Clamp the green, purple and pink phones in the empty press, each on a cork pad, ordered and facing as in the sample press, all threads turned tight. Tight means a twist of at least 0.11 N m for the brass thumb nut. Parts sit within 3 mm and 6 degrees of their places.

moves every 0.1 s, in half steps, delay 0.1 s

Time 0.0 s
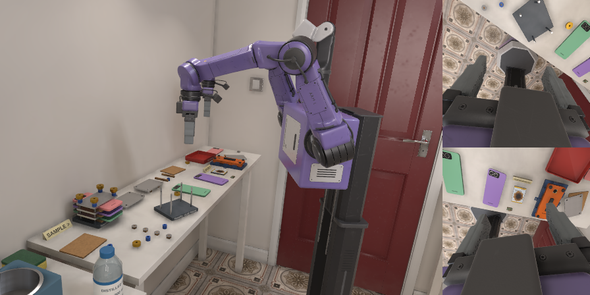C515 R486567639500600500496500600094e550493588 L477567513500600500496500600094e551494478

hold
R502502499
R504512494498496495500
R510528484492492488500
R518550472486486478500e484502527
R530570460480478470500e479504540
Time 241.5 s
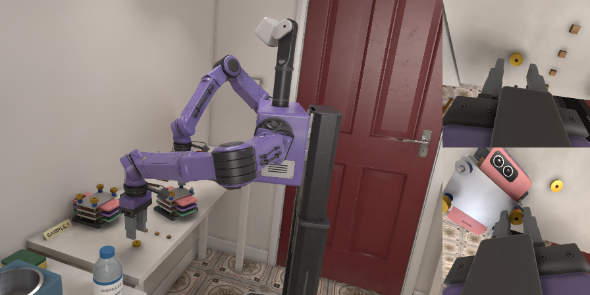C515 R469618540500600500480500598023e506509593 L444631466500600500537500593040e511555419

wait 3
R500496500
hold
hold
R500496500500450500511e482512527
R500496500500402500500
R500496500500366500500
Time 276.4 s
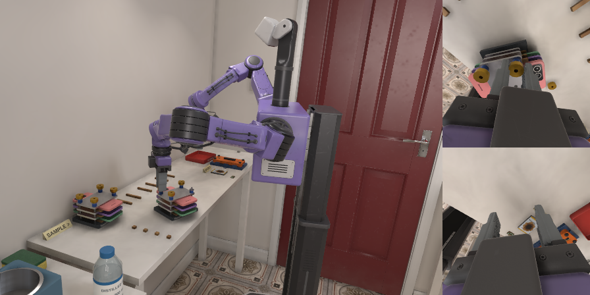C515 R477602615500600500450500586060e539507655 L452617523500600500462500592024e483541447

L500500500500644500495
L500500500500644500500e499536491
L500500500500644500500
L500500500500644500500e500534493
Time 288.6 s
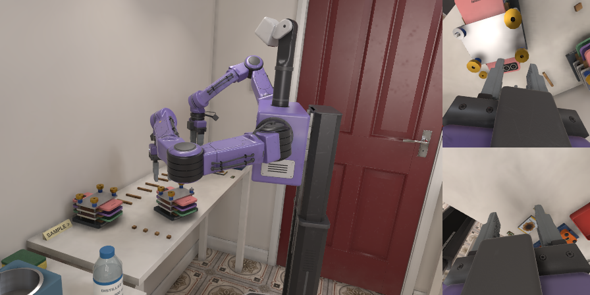C515 R477602615500600500450500586060e539507655 L453610527500600500409500459040e481565448

L509506530500412500500e488482518
L509508535500406500500e487482521
L509508535500404500500e487482523
L509508535500404500500e487478523
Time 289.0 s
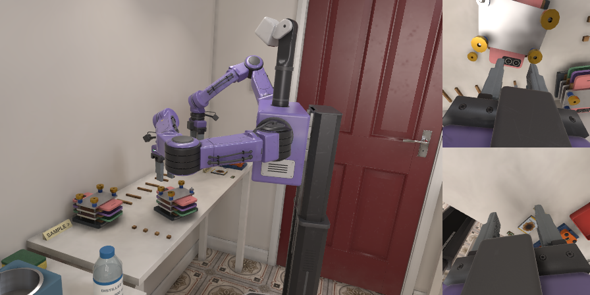C515 R477602615500600500450500586060e539507655 L454611532500600500441500420040e479562451

L509508535500404500500e486476526
L509506535500402500500e489474527
L509506535500402500500e488476528
L508508533500402500500e488476532
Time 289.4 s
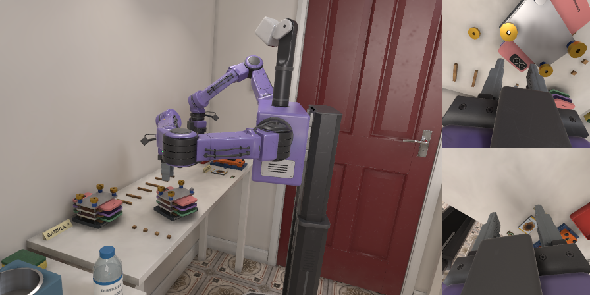C515 R477602615500600500450500586060e539507655 L456612537500600500486500401040e476558456

L508508533500404500500e490474528
L509508535500404500500e490476531
L509506535500404500500e491476533
L509506535500402500500
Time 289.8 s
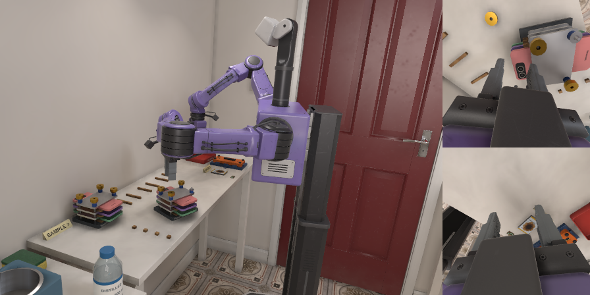C515 R477602615500600500450500586060e539507655 L457614544500600500548500412040e474554461

L509508535500402500500
L508506533501404502500e495468535
L508508533501404502500e495476535
L508510533500404500500e497474534
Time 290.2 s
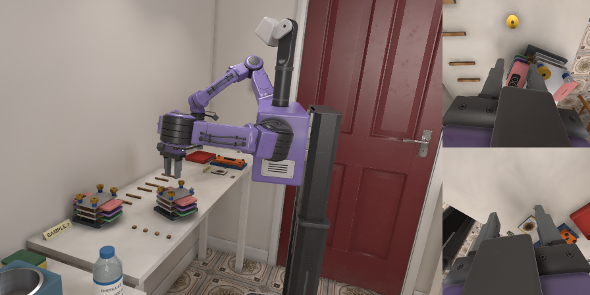C515 R477602615500600500450500586060e539507655 L459615549500600500587500451040e473548467

L509510530500404500500e498474536
L506510527500406500500e498478533
L505512525500410500500
L506512523500414500500
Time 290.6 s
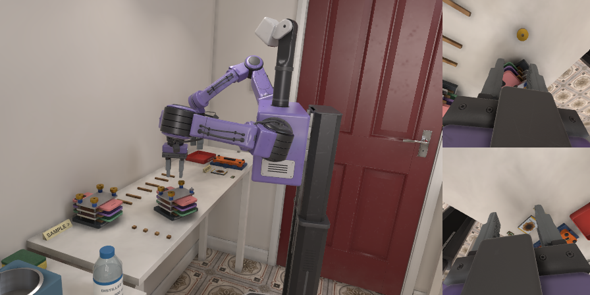C515 R477602615500600500450500586060e539507655 L460617555500600500600500505040e473544473

L506514520500416500500
L505514518500418500500e501484526
L504516517500420500500
L503516515500422500500
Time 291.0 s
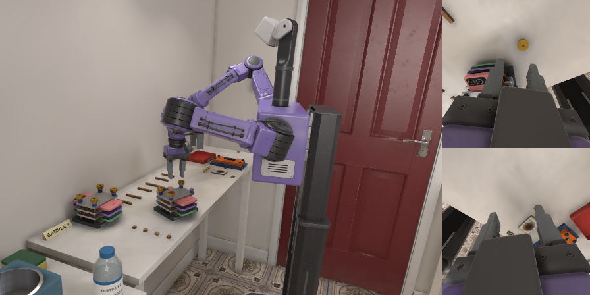C515 R477602615500600500450500586060e539507655 L461619558500600500586500552040e473540478

L503518515501422502500
L505524514500422500500e503488525
L505532514500426500500e501496526
L503544512500446500500e497512524
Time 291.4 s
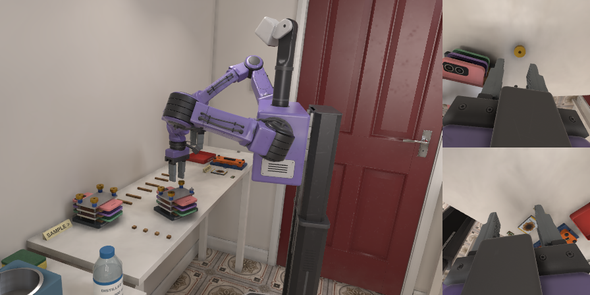C515 R477602615500600500450500586060e539507655 L462623561500600500554500584040e473537483

L504550509500468500500
L502538506
L501522502
hold
